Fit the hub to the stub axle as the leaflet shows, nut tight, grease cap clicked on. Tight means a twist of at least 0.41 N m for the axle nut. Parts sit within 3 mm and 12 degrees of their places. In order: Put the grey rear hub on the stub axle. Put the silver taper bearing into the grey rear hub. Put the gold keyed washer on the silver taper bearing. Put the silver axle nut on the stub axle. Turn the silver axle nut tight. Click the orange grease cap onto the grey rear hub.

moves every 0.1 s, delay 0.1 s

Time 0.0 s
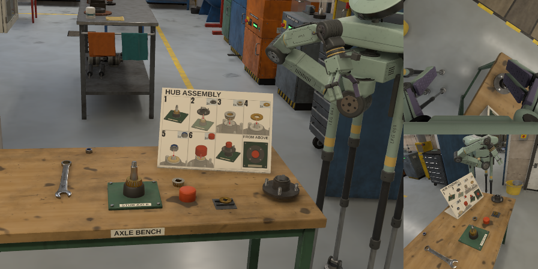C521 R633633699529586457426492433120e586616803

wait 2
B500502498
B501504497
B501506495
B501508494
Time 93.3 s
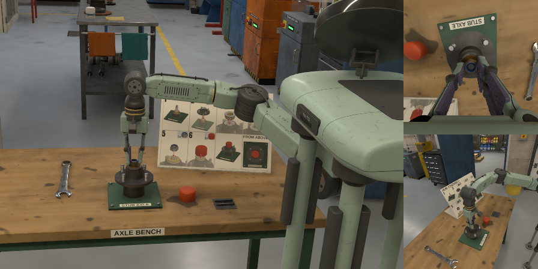C521 R457679657500600500400500497024e547628657

R499500499500520500500e500495498
R499500499500525500500
R499500499500525501500
R499500499500525501500
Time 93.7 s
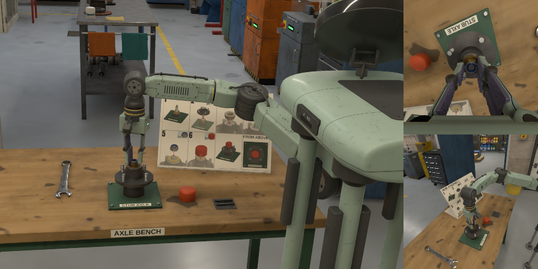C521 R457679656500600500404500528025e547626656

R499500500500524501500
R499500500500516500500
R499500501
hold
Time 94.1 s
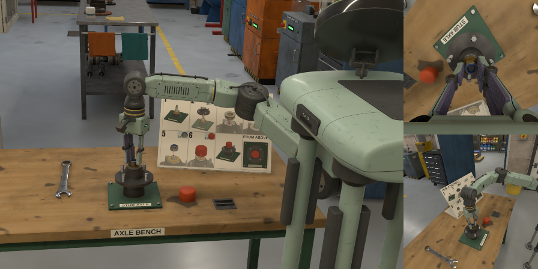C521 R457679656500600500412500548024e546626656

hold
R499500501500501500510
R499500501500501500508
hold
R500500500
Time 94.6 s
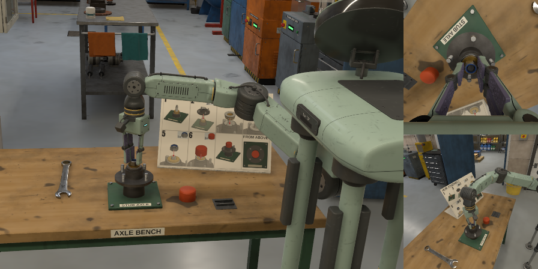C521 R457679656500600500413501549028e546626656

R500500500500488501500e502497500
R500501500500469501500
R501501500500456500500
R500501500500451500500e499505502
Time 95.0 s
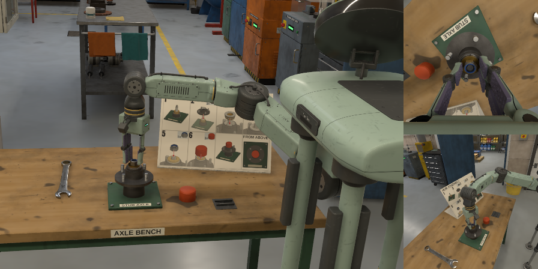C521 R457679656500600500402500521032e547627656

R500501500500461500500
R500500500500481500500
hold
hold
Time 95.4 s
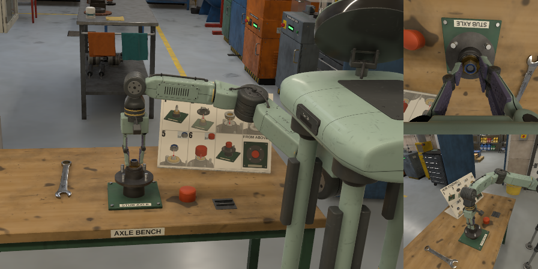C521 R456679656500600499403500477032e546628657

R500500500501500500468
hold
hold
hold
